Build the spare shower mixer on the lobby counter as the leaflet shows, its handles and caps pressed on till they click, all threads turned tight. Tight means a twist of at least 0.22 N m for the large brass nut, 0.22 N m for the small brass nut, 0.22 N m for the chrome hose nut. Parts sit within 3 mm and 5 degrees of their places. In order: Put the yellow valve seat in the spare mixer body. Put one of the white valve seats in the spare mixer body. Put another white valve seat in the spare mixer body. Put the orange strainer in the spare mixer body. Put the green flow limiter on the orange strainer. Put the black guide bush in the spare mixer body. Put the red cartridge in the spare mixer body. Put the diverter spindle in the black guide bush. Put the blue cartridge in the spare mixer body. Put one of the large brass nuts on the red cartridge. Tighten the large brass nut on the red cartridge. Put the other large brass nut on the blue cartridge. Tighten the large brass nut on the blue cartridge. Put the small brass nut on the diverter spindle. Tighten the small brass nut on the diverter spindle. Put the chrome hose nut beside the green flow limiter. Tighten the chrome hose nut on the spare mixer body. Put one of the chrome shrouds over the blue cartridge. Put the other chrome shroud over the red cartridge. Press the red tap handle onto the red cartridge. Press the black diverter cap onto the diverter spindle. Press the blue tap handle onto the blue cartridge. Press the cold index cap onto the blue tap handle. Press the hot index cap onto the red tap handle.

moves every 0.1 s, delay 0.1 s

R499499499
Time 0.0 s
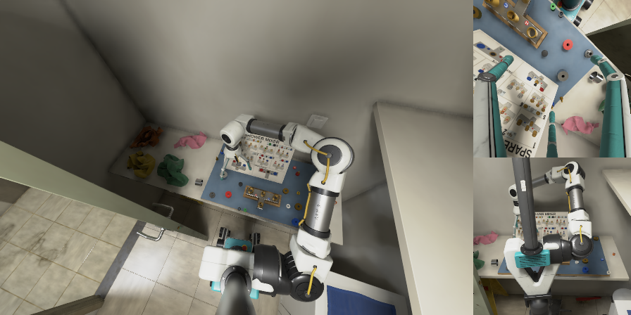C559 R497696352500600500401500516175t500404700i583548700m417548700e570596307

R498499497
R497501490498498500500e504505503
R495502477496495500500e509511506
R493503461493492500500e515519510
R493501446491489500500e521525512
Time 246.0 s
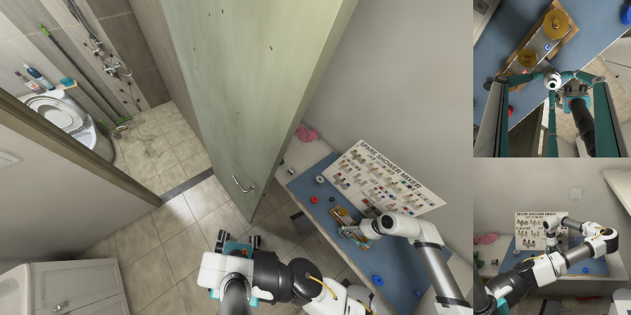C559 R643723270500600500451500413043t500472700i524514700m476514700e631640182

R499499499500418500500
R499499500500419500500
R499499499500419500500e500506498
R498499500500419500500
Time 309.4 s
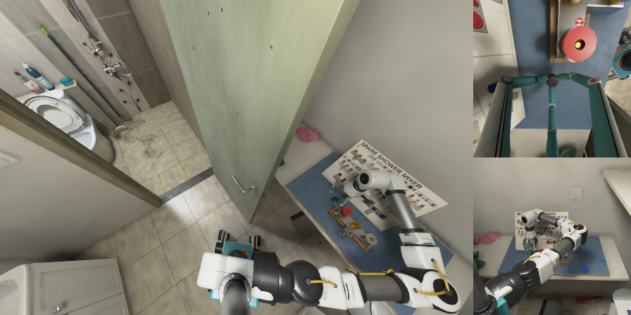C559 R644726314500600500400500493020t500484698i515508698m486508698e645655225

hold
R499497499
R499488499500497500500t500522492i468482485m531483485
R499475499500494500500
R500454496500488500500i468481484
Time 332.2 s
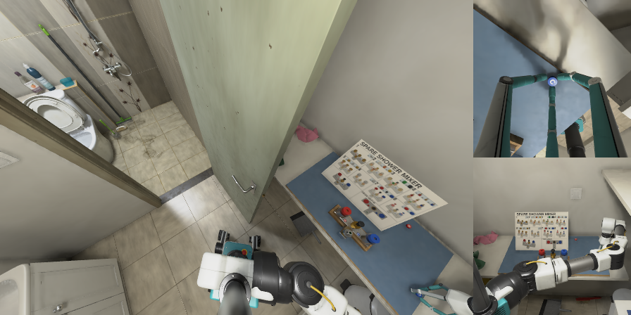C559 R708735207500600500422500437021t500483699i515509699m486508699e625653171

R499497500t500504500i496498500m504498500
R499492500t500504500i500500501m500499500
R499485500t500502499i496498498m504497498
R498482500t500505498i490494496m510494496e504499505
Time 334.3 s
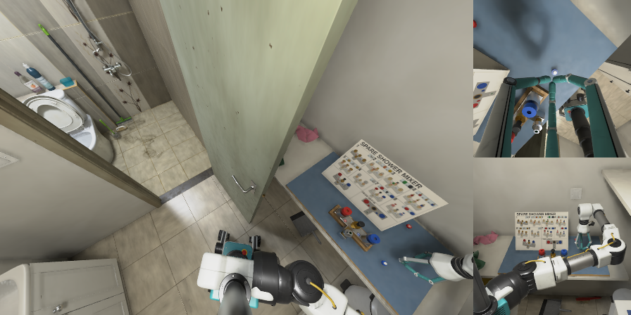C559 R682708243501600500422500437003t500490697i507503696m495503696e627645174

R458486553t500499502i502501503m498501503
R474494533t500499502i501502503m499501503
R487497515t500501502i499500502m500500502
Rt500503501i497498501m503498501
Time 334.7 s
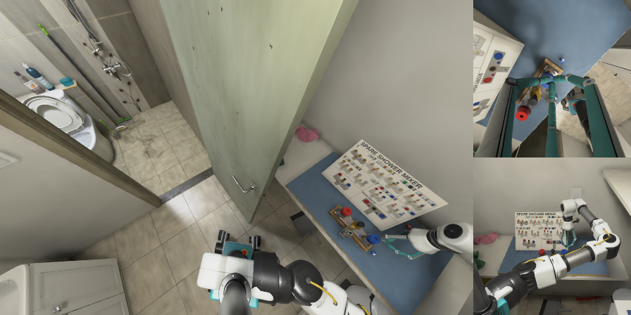C559 R671703259501600500422500437004t500490699i508505699m494504699e631645179

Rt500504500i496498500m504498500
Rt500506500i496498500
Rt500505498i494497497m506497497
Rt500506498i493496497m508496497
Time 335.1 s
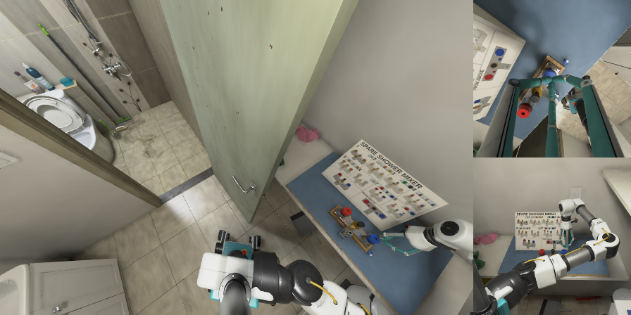C559 R670703259500600500422500437000t500494700i506503700m495503700e631645180

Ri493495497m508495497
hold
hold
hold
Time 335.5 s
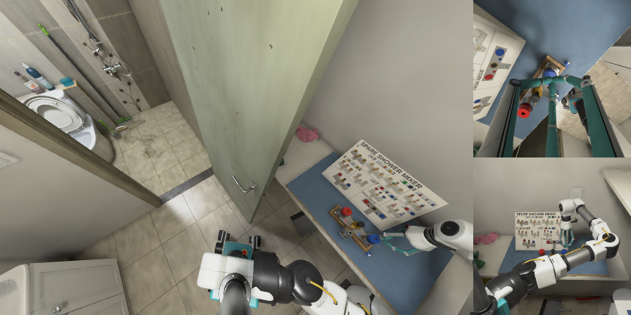C559 R670703259500600500422500437000t500494700i505503700m496503700e631645180

R498503491500499500500
R497509481500497500500
R495522468500495500500
R495534460500493500500e478504467
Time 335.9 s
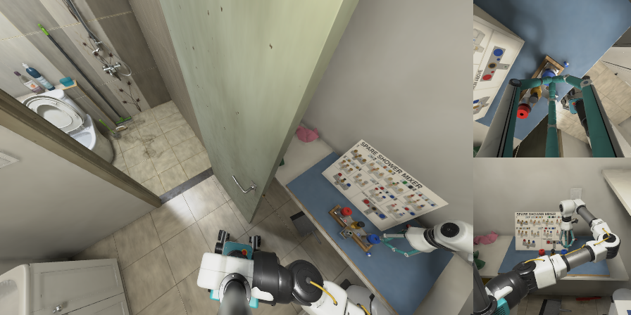C559 R670706255500600500424500435000t500494700i505503700m496503700e628645176

R495545464500492500500t500505498e480508471
R496549473500492500500i493496497m507496497e486510480
R497543485500493500500t500500499i497499498m503499498
R498532493t500493499i505503499m494504499
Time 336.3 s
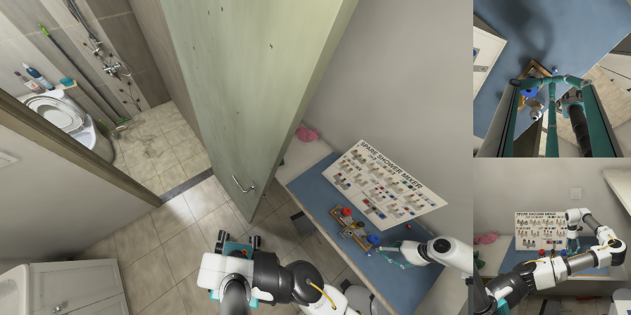C559 R669719246500600500429500430000t500494700i505503700m496503700e623647168

R498519497t500488500i510506500m489507500
Rm489506500
Rm494503500
hold
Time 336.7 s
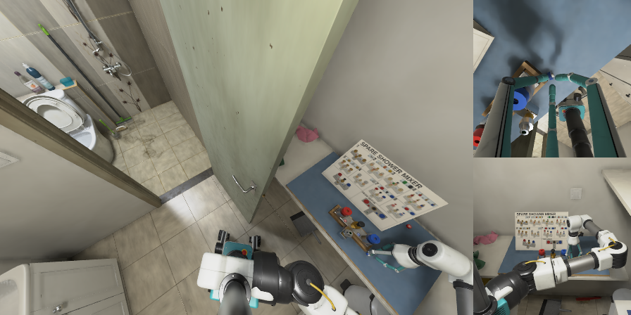C559 R668726245500600500431500428022t500482700i515508700m485509699e622647168

Ri501501500
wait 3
R499498500
R500498499
hold
hold
R499499500
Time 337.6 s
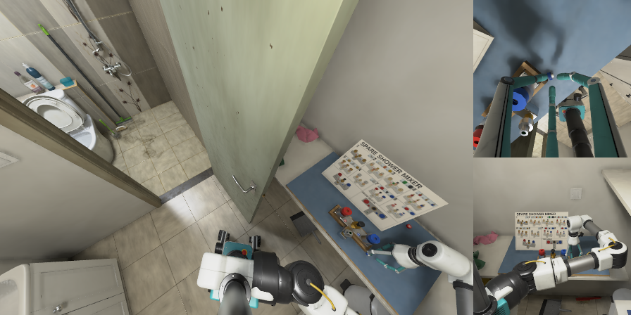C559 R669726245500600500431500428024t500482700i516509700m484509699e622647168

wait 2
R498504501500505500500t500505500i495497500m504498500
R498509502500511500500
R498512502500515500500t500505500i495497500m504498500
R498512501500515500500t500505500i495497500m504497500
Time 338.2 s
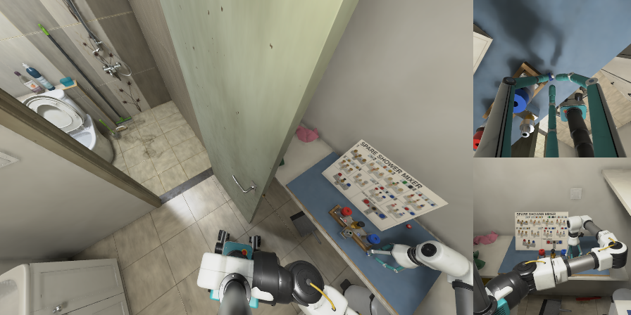C559 R669727245500600500426500432015t500486700i512507700m488507699e623647168

R498508500500511500500t500505500i495497500m504497500
R498504500t500505500i495497500m504497500
R499502500t500505500i495497500m504498500e501506500
R499503500t500505500i496498500m504498500
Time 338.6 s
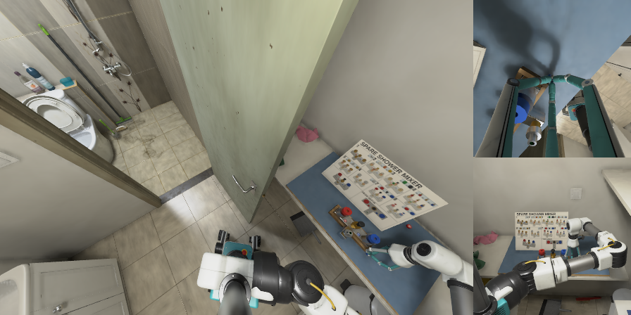C559 R668730245500600500419500441001t500493700i505503700m493504699e623647168

Rm504498500
Rt500503499i495497498m503498499
R499501497t500508497i489493495m509494496
R500500494t500515494i481488491m517490492
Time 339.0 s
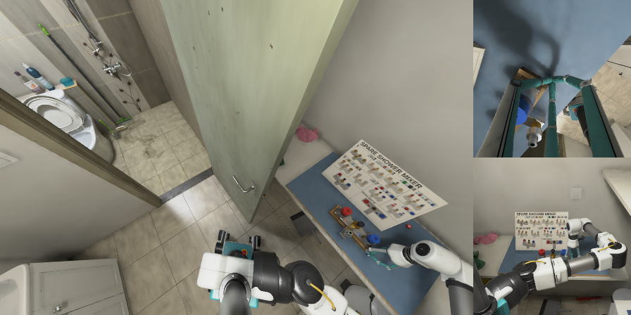C559 R669731245500600500419500441000t500495700i505503700m494504700e623649168

R500500491t500518492i477486488m522487489
R500501490m521488490
R500502489
R501502489
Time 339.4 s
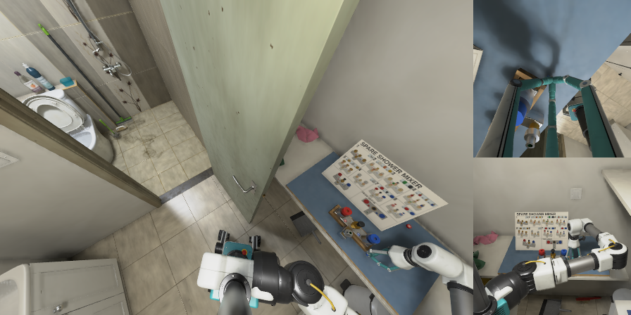C559 R669731243500600500419500442000t500496699i503503700m495503699e622648167

R501503489
R501501489
R500493493t500508496i487491492m512493494
R499486498t500492499i504501497m496502498
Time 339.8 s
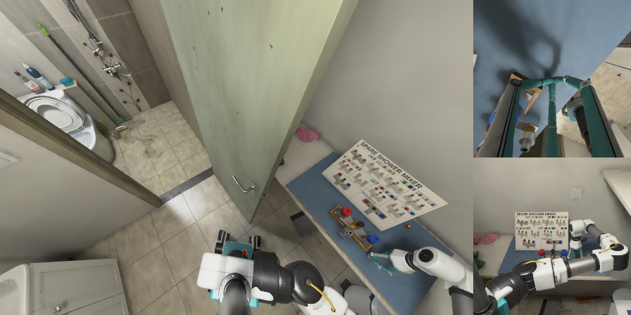C559 R669732239500600500419500442000t500496699i503503700m495503699e620648165

R498484505t500482501i515508500m486508501
R497487510t500483501i516509501m485509502
R497492509
Rt500497500
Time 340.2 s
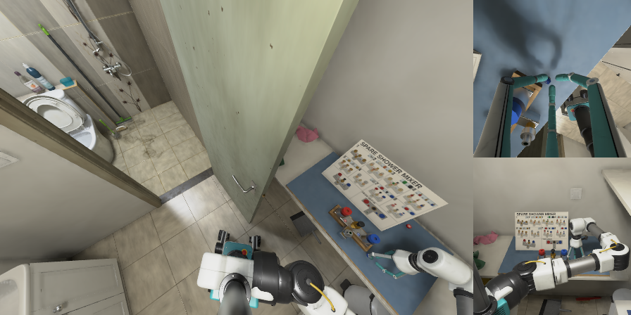C559 R669728241500600500419500441030t500478699i518511699m482511700e621647166

hold
R499498501
hold
hold
R500501503500490500500t500505500i496497500m505497500e504506504
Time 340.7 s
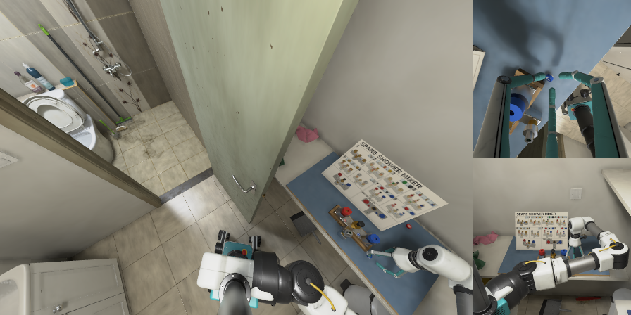C559 R669727242500600500419500441034t500477699i520512699m480512700e621647166

R500504505500482500500
R500506506500476500500t500505500i496498500m505497500
R500507505501476500500t500505500i496498500m505497500
R499505503501483499500t500505500i496498500m505497500
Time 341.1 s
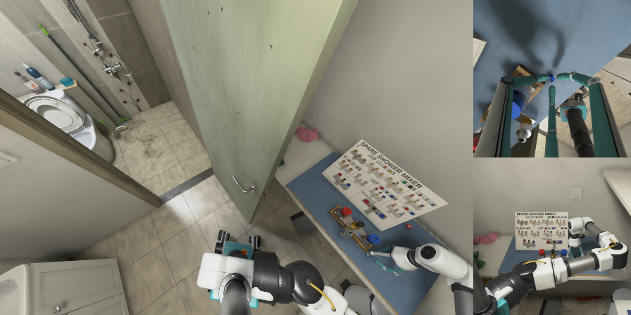C559 R669729243500600500433500426020t500484699i515509699m486508700e622648167

Rt500505500i496498500m505497500
Rt500505500i496498500m505497500
R499499500500499500500t500505500i496498500m505497500
R499501500t500505500i496497500m505497500
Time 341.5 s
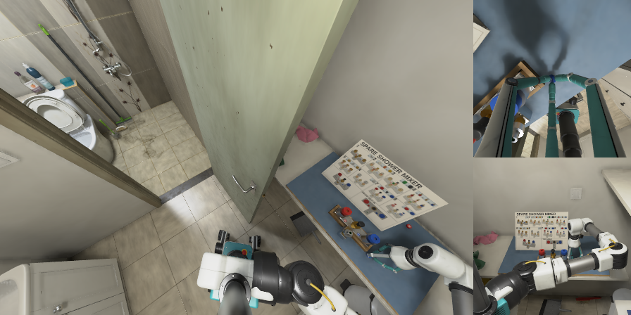C559 R669730243500600501439501421006t500491699i510506699m493504700e622648167

R499503500t500505500i496497500m505497500
Rt500505500i496498500
Ri496498500
R500501498t500501499i498499499m502498499
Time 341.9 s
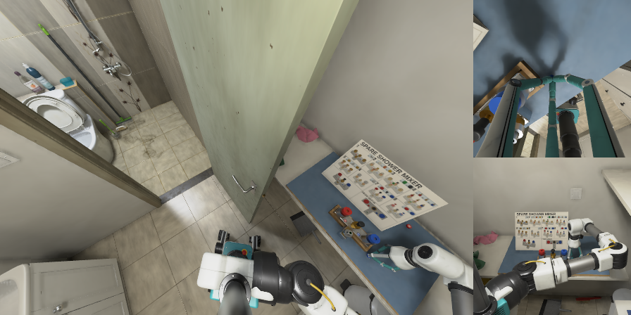C559 R669731243500600500439500421000t500495700i507504700m496504700e622648167

R500501497t500506498i493496497m508495497
R501501496
R501501496
R501501496
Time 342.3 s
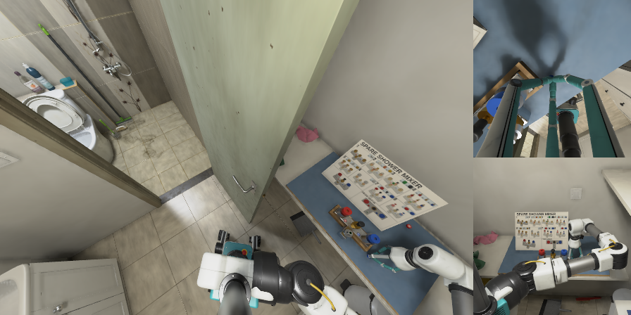C559 R670731242500600500439500421000t500495700i506504700m497504700e622648167

R501502496
R501502495m507494497
R501500495
R500493497t500505498m507495497e501504501
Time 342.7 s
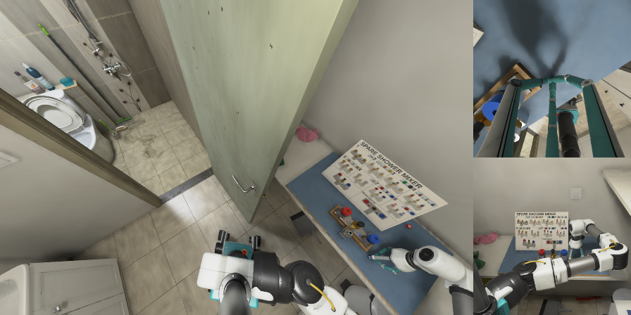C559 R670732241500600500439500420000t500495700i506503700m496504700e621648166

R499487500t500504498i494497498m506495497
R497484504t500498499i499499499m501499498
R496486506t500488499i508505499m491505499
R496490505t500483500i513508500m484509500
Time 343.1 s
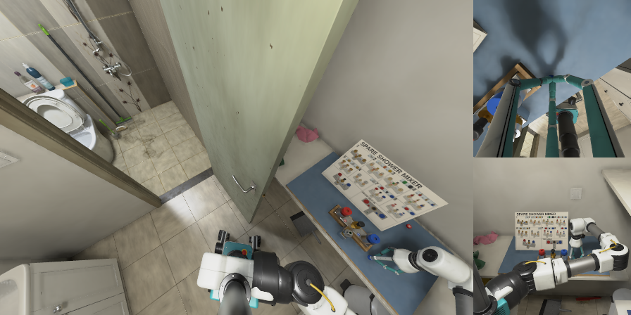C559 R670728242500600500439500421011t500487699i510506699m491506699e621648166

Rt500486501i512508501
Rm492504500
hold
Ri501500500
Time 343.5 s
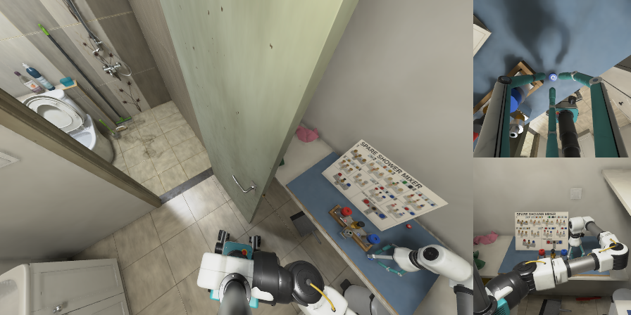C559 R670727242500600500439500421034t500477700i520512700m480512699e621648166

hold
R499500500
R498504500
R497508499
R497514499
R497518499499500500500t500504500i497498500m502498500
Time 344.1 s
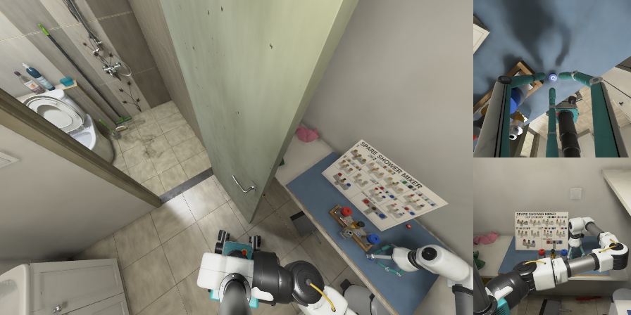C559 R669730242500600500439500421034t500477700i520512700m480512699e621648166

R498518500t500506500i495497500m504497500
R499515500t500506500i495497500
R499509500t500506500i495497500m504498500
Rt500506500i495497500m504498500
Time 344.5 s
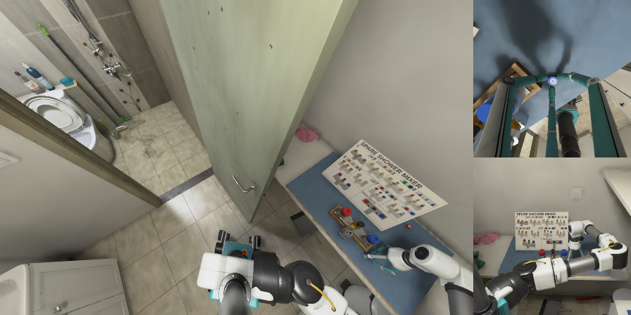C559 R669735242500600499439499421021t500484700i514508700m484509699e622648167

Rt500506500i495497500m504498500
Rt500503499i497498499m503498499
Rt500507497i491495496m508495497
R499499500t500508496i490494495m509495496e502505502
R499493500e500504499
R499486500t500507498i491495497
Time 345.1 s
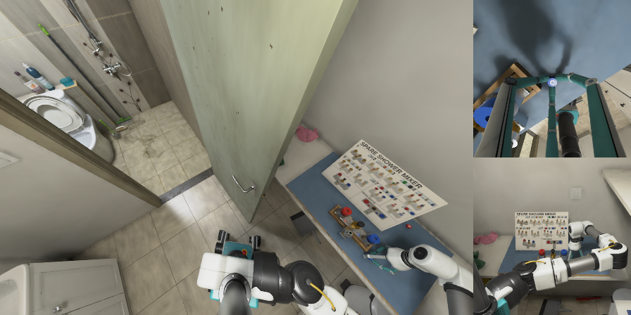C559 R669735242500600499439500421017t500487699i512507699m485509699e622649167

R499482500
R498481500
hold
R499492500
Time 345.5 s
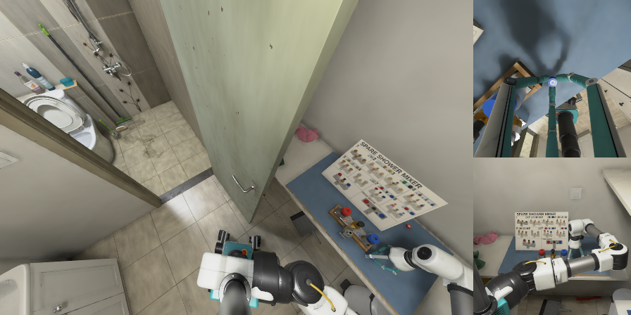C559 R669731242500600500439500421017t500487699i513508699m485509699e621648167

hold
hold
hold
R498489501
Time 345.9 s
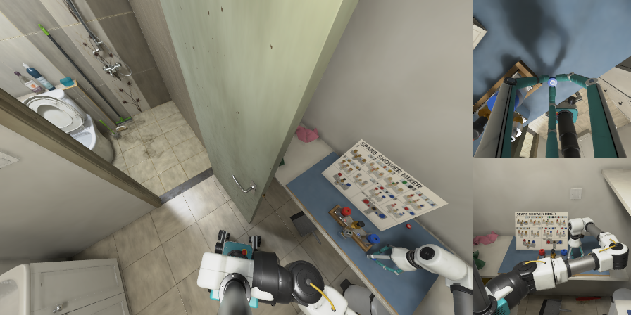C559 R669729242500600500439500421017t500487699i513508699m485509699e621648167

R498478503500502500500
R498461511500505500500e505497506
R498447521500507500500e511495514
R498439534500509500500e519495525
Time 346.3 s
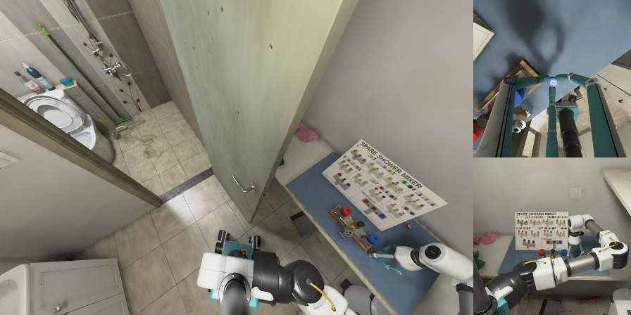C559 R669720245500600500436500423017t500487699i513508699m485509699e622646168

R498438543500509500500e525494535
R498454546500509500500
R498474543500508500500
R498495531500506500500
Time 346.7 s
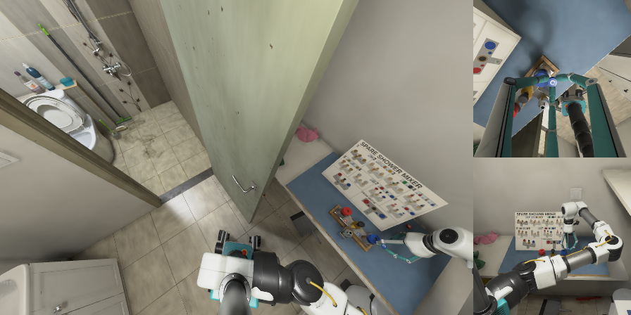C559 R669704259500600500428500430017t500487699i513508699m485509699e630645178

R498507517500504500500
R498509507
R498506501
hold
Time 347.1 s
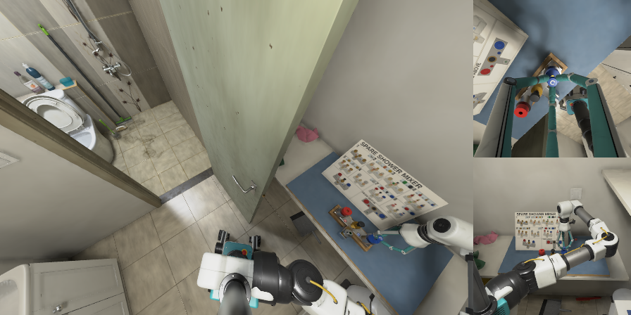C559 R669707262500600500427500432017t500487699i513508699m485509699e631645181

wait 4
R499499499
hold
hold
R498503499
R498508498
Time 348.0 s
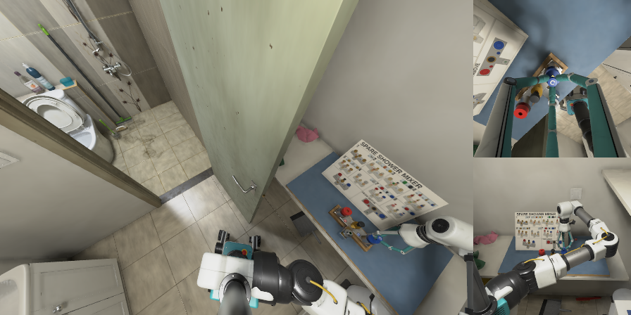C559 R669707262500600500427500432017t500487699i513508699m485509699e631645181

R497511498
R498511499
R498507499
hold
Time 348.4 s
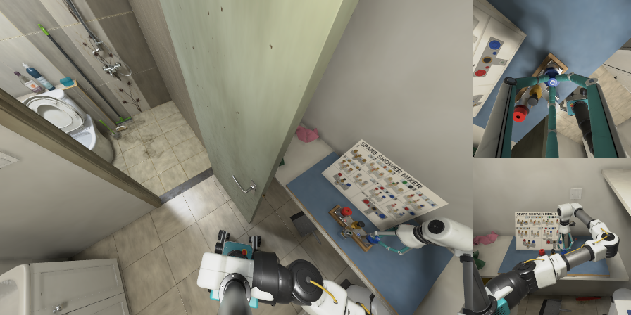C559 R668711262500600500427500432017t500487699i513508699m485509699e631645180

hold
Rt500506498i491496497m507495498
Ri490495497m508495498
hold
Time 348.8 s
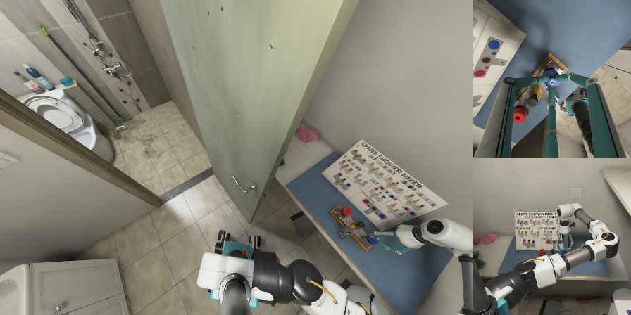C559 R668711261500600500427500432017t500487699i512508699m485508699e631645180

R499500500t500505499i493496498m507497498
Rt500502499i498499499m503499499
R498498500500499500500t500499500i501500500m500500499
R499496500t500499500i501501500m499501500
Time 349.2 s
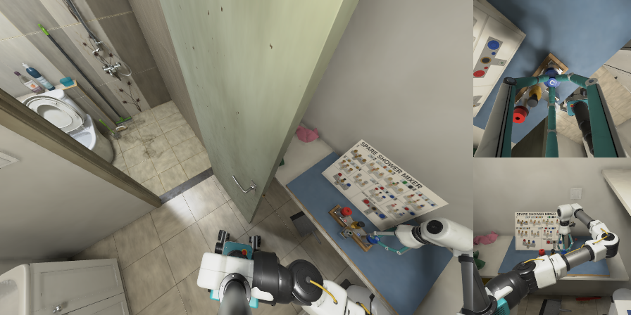C559 R668711261500600500427500432019t500485699i513508699m484509699e631645180

R498492500500500500500t500498500i502501500m499501500
R498489500t500498500i502501500m498501500
R497488500t500503500i497498500m502499500e501503501
R497491499500501500500t500505500i496497500m504498500
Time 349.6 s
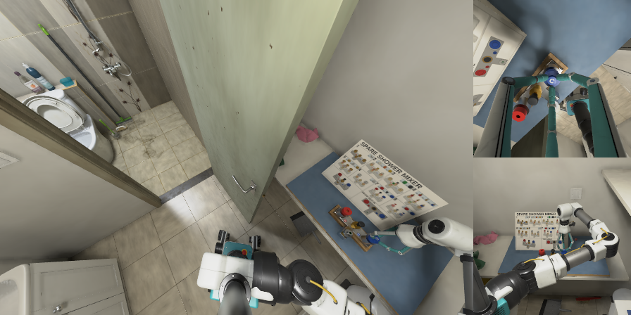C559 R668709262500600500427500432021t500484700i514509700m483509699e631644180

Rt500505500i496497500
Rt500505500i496497500m504498500
Rt500505500i496497500m504498500
R499501500t500505500i495497500m504498500
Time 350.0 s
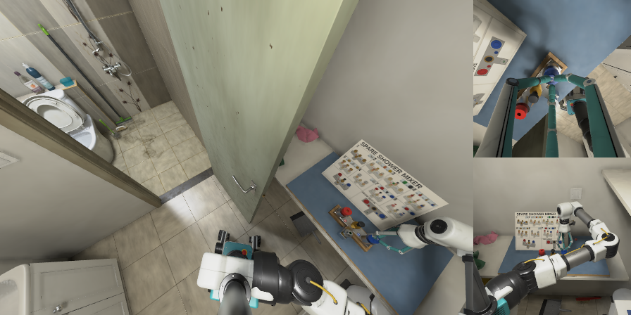C559 R668708261500600500426500432007t500492700i508504700m489506699e631645180

R499504500t500505500i495498500m504498500
R499508500t500504500i495498500m504498500
R498510500m504498500
R498512500m504498500
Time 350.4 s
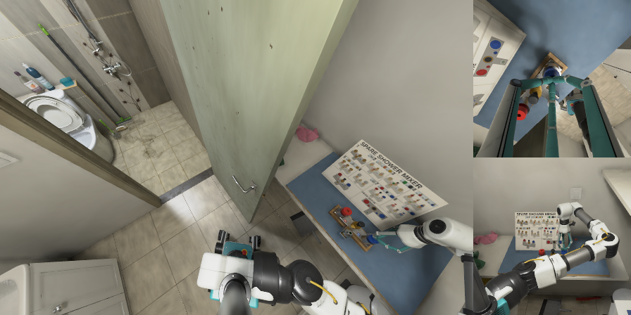C559 R668709262500600500426500432000t500495700i505504700m493504700e631645180

R499515500m504497500
R499516500i498498499m502499499
Rt500506498i493496497m506497497
R499510500t500501498i498498498m502499498
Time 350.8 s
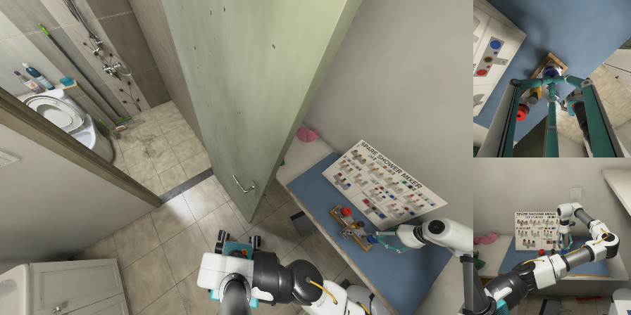C559 R670710262501600501426501433000t500495699i505504699m494504699e633645181

R499502500t500491500i506502500m494503500
R499494500t500485501i512506501m489506501
R499486500t500484502i513507502m488507502
R499480500t500488502i511506502m490506502e502501503
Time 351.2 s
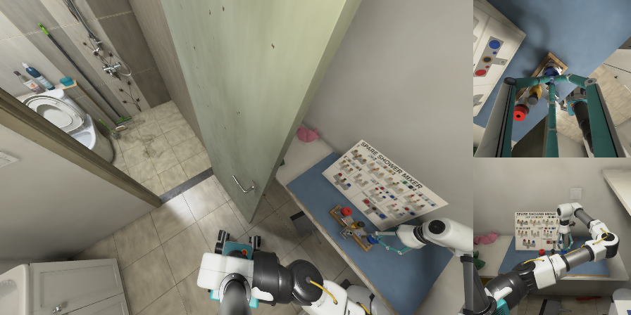C559 R669709261500600500426500432023t500481699i515509699m485509699e631644180

R498478500t500498500i503502500m497502500
R497483500t500501500m501500500
Ri498499500
Rt500501500m501499500
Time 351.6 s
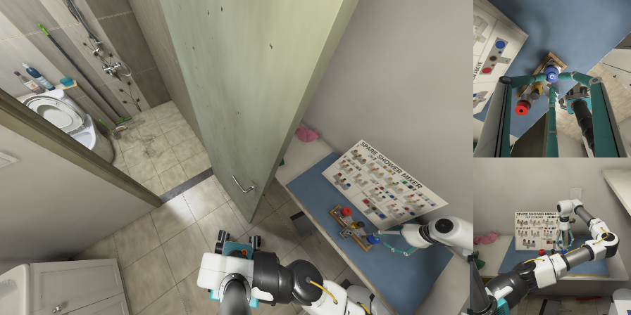C559 R668704261500600500426500432028t500480700i518510699m483510699e631645181

hold
hold
hold
B500496500
B499485500
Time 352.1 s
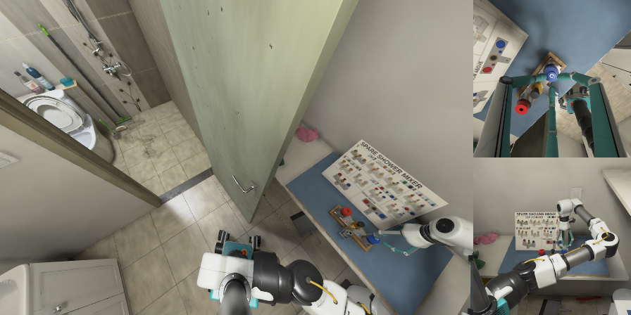C559 R668703261500600500426500432027t500480700i517510700m483510699e632645181

B497471501
B496460502
B496456502
B497461502
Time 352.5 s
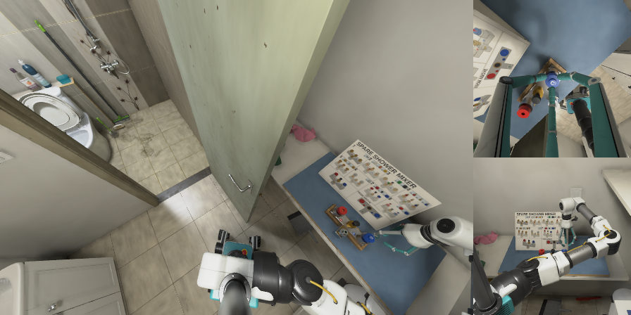C559 R671703261500600500426500432027t500480700i517510700m483510699e638645180

B498473501
hold
R489492501
hold
